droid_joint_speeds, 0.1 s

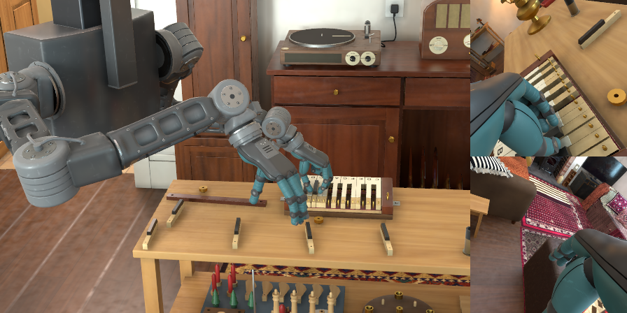R joints 82 31 -75 101 -129 87 -113, 588 -61 345, 0 0 -100, 100 0 0, 96, tips 15 -12 123, 21 106 124, 4 106 125, -13 107 122. L joints -45 13 40 123 29 -53 8, 254 547 57, 1 4 -100, -87 -50 -3, 14, tips 15 -32 124, 24 -61 125, 7 -61 125, -10 -42 56. Torso joints 393. Base. Camera 1409 -1121 1019, -60 69 -39, 76 64 -4

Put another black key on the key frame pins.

[0.00, 0.00, 0.00, 0.00, 0.00, 0.00, 0.01, 0.00, 0.000, 0.000, 0.000, 0.000, 0.000, 0.000, 0.000, 0.000, 0.000, 0.000, 0.000, 0.000, -0.08, 0.03, 0.14, 0.24, 0.09, -0.20, 0.05, 0.85, 0.000, 0.000, 0.000, 0.000, 0.000, 0.000, 0.000, 0.000, 0.000, 0.000, 0.000, 0.000, 0.001, 0.000, 0.000, 0.00]
